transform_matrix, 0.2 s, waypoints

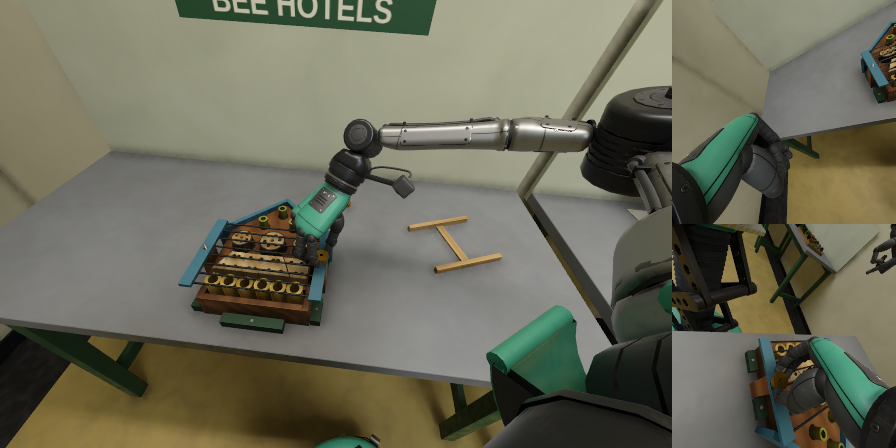R 410 -185 113, 1 -1 -100, -25 97 -1, 18, tips 13 28 124, 25 61 126, 6 61 125, -10 41 58, -22 41 52. L 410 337 272, 0 0 -100, -99 17 0, 0, tips 22 -44 80, 17 -48 125, 6 -43 74, -10 -41 66, -22 -39 60. Base. Head -28 39. Camera 117 -40 510, 62 -37 -69, -47 -88 5
right matrix: -0.967 -0.255 0.011 0.410 -0.255 0.967 -0.007 -0.185 -0.009 -0.010 -1.000 0.113; gripper: 0.018; thumb: 0.013 0.028 0.124; index: 0.025 0.061 0.126; middle: 0.006 0.061 0.125; ring: -0.010 0.041 0.058; little: -0.022 0.041 0.052
left matrix: -0.165 -0.986 -0.003 0.410 -0.986 0.165 0.003 0.337 -0.003 0.003 -1.000 0.272; gripper: 0.000; thumb: 0.022 -0.044 0.080; index: 0.017 -0.048 0.125; middle: 0.006 -0.043 0.074; ring: -0.010 -0.041 0.066; little: -0.022 -0.039 0.060
base: 0.000 0.000 0.000
head: -0.494 0.684

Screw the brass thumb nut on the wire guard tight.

right matrix: -0.977 0.212 0.012 0.410 0.212 0.977 -0.005 -0.187 -0.013 -0.002 -1.000 0.113; gripper: 0.003; thumb: 0.018 0.048 0.118; index: 0.022 0.050 0.122; middle: 0.005 0.050 0.120; ring: -0.011 0.042 0.057; little: -0.021 0.041 0.052
left matrix: -0.165 -0.986 -0.002 0.409 -0.986 0.165 0.005 0.337 -0.004 0.003 -1.000 0.272; thumb: 0.022 -0.045 0.080; middle: 0.006 -0.044 0.075; ring: -0.010 -0.041 0.067
head: -0.493 0.683
